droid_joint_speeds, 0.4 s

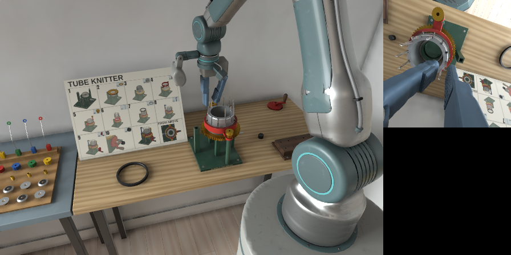R joints -31 20 114 -1 44 15, 449 244 229, 4 1 -100, -28 96 0, 17. Torso joints 187. Base. Camera -370 258 727, 80 4 -60, 4 -100 -3

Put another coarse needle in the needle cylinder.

[0.39, -0.14, 0.11, 0.00, 0.05, 0.35, 0.81, 0.000, 0.000, 0.000, 0.000]
